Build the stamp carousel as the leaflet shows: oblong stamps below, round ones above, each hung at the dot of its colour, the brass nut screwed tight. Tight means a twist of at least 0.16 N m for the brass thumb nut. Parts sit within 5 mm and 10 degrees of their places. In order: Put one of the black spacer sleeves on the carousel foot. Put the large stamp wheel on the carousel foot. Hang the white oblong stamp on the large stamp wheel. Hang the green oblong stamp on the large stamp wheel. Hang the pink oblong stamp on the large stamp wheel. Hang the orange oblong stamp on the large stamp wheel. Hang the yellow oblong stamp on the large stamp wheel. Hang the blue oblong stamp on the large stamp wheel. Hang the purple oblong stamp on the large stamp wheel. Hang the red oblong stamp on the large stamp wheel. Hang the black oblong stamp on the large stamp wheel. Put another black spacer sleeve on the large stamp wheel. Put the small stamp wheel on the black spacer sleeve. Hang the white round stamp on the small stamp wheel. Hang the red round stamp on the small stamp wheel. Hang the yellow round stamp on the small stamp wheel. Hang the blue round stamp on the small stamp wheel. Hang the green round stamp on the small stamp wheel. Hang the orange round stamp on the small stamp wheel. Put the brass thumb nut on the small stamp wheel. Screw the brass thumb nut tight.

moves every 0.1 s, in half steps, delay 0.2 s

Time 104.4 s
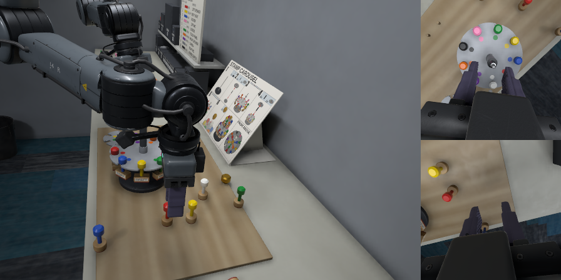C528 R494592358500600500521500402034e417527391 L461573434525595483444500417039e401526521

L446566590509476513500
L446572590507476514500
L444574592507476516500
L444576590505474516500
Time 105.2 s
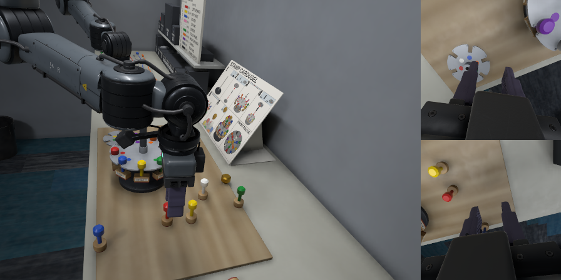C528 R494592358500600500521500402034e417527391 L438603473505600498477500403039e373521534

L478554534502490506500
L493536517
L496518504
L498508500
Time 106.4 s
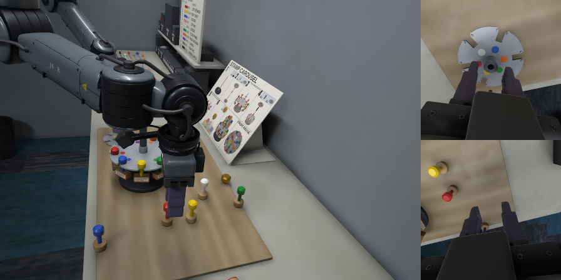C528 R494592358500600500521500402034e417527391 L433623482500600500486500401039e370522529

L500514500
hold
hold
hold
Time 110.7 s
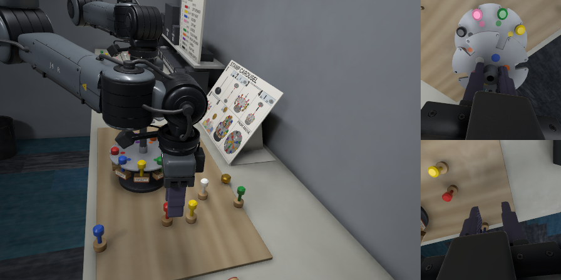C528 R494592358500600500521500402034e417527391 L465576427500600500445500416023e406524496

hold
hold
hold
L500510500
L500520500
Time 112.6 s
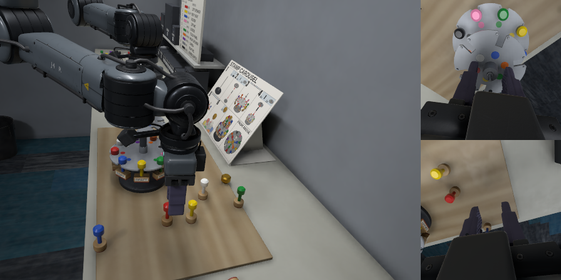C528 R496592363500600500511500401034e415527391 L465575427500600500445500416040e406524496

R532522610500562500500 L482492563500498500500
R534532618502564500500 L472506592
R534538618502564498500 L468512611500496500500
R534540612500562498500 L466518617
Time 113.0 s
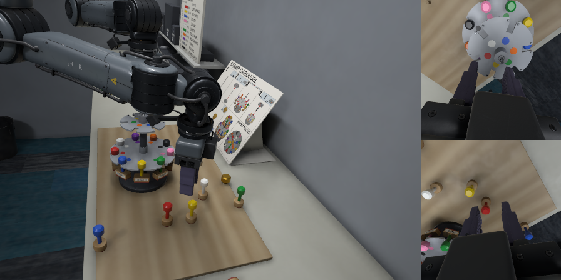C528 R503597387499600500466500406034e415527390 L461572440500600499446499416040e398527505

R529538602500558500500e545500507 L466524617502496500500
R524530579500544500500 L466532617502496500500
R516524551500528498500 L466536617
R506516526502514498500 L464538617500496500500
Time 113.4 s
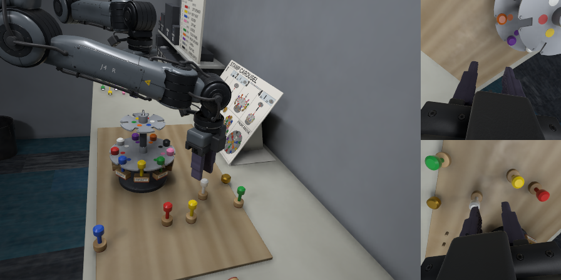C528 R509605407499600500433499426034e424527390 L455577463500600500449500414040e380526520

R503508508502506500500 L464538617
L466538617502496500500
L470534614
L471528604500498500500
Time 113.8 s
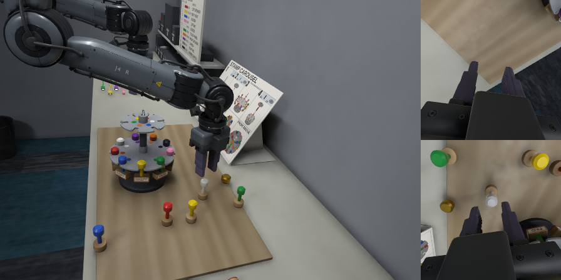C528 R510608412500600500425500433034e426527392 L446586493500600500451500413040e361520523

L474524588500498500500
L482518559
L492510531502498500500
L497506510
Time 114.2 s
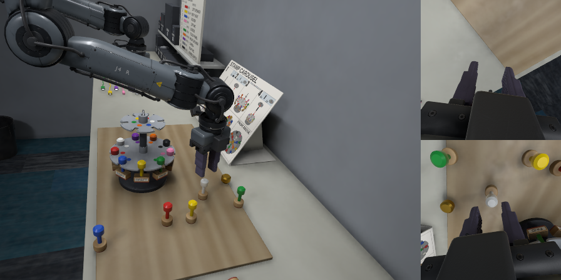C528 R510608412500600500426500433034e426527392 L440591511500600499452499412040e352516512

L500502502
hold
hold
L500500500
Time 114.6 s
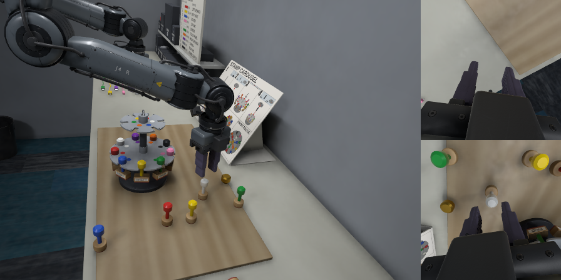C528 R510608412500600500426500433034e426527392 L440592514500600500453500412040e352516513

hold
R500502500
R500516498
R500530498
R500542498
R500544500500498500466
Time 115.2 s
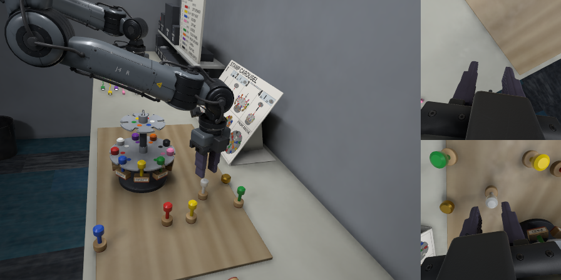C528 R510610411500600500426500433034e427527392 L440592514500600500453500412040e352516513

R498530500
R500512500
hold
hold
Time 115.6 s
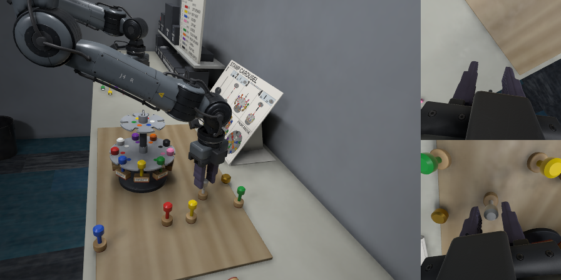C528 R510618411500600500426500432034e430526392 L440592514500600500453500412040e352516513

hold
hold
hold
hold
R500488500
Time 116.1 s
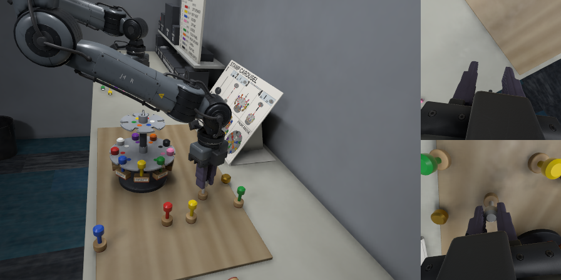C528 R510618411500600500426500432021e430526392 L440592514500600500453500412040e352516513

R500468500
R500434502
R496402504500502500500
R485384513500508500500
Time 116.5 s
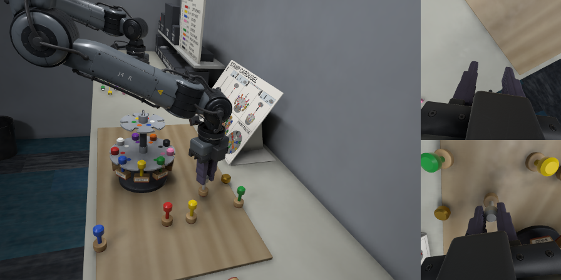C528 R510607412500600500426500433021e426527392 L440592514500600500453500412040e352516513

R468382528498514500500
R444398552498522502500
R425420569500530502500
R417454576500534502500
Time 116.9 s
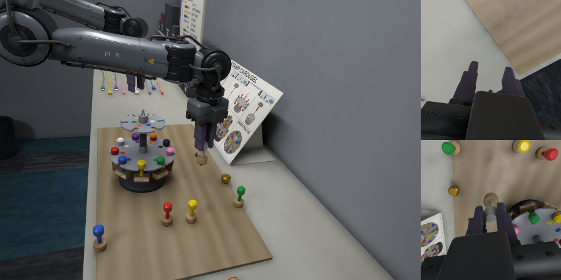C528 R501583420501600500418500443021e417527391 L440592514500600500453500412040e352516513

R421484572500532502500
R444498552500522500500
R466502532502514500500
R485502515
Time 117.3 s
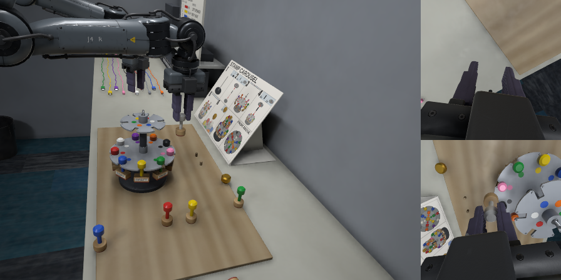C528 R487579433501600499408500460021e412526383 L440592514500600500453500412040e352516513

hold
hold
hold
R496500498
R490500495
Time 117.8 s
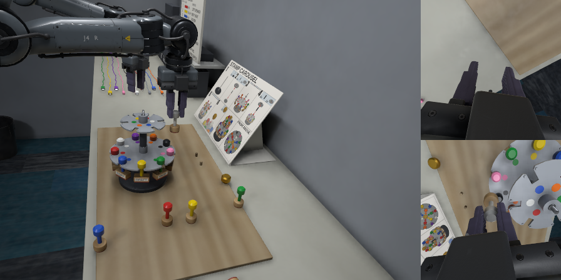C528 R485579434500600500407500462021e411526383 L440592514500600500453500412040e352516513

R477502490
R467502488
R465504488
R467504488e471494484
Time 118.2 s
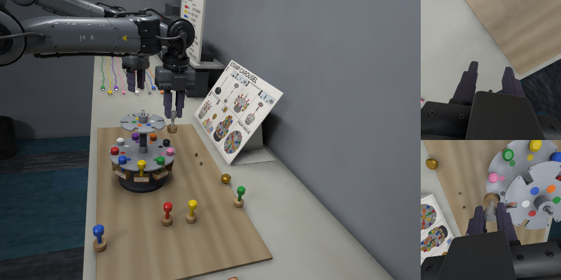C528 R482579433500600500407500462021e407525380 L440592514500600500453500412040e352516513

R475506492e477494490
R486508495500500500512e488496495
R496508498
R500506498
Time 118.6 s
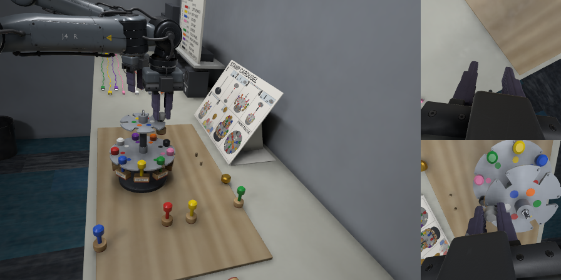C528 R476580431500600500408500462021e402524377 L440592514500600500453500412040e352516513

R500502500
hold
hold
hold
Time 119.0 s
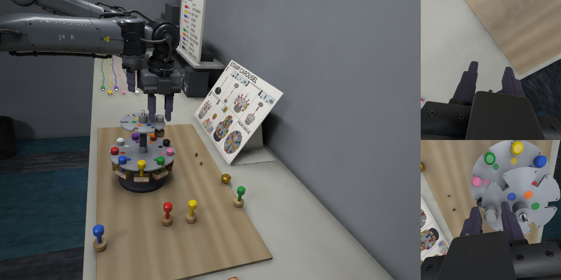C528 R475581431500600500407500462033e402524377 L440592514500600500453500412040e352516513

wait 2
R500486500
R500470498
R503470490
R506476477500498502500
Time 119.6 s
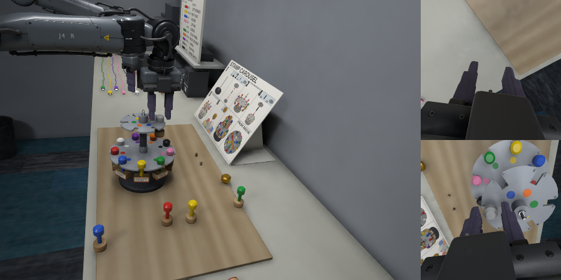C528 R475578430501600500407501462033e402524377 L440592514500600500453500412040e352516513

R514486449500494502500
R524496418498490500500
R531502396498486500500
R534506385500486500500
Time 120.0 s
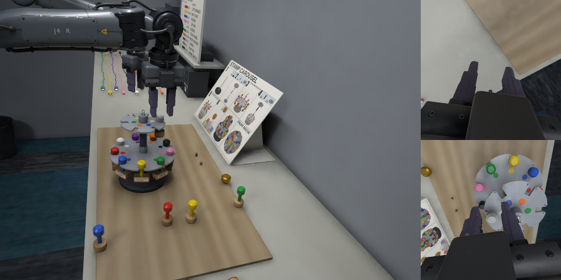C528 R480575416500600500410500457033e398523379 L440592514500600500453500412040e352516513

R534524383500486500500
R532548385498486500500
R527574406498488498500
R521592430498492498500
